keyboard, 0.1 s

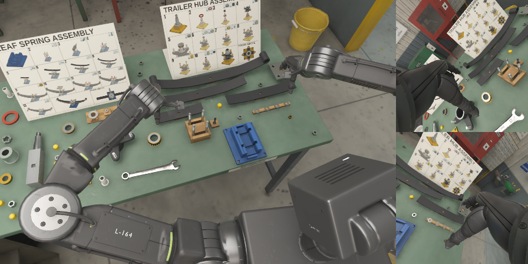R 310 712 596, 0 100 0, -11 0 99, 81, tips 13 -10 103, 18 89 104, 3 90 105, -11 90 102, -24 88 86. L -100 702 470, 0 100 0, 11 0 -99, 61, tips 13 11 103, 13 -89 104, 5 -37 63, -8 -33 56, -18 -33 50. Base. Camera 988, 3 88 48, 100 -3 0

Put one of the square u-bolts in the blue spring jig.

R> d1 L> d1 x1 B 5 -19 2.7
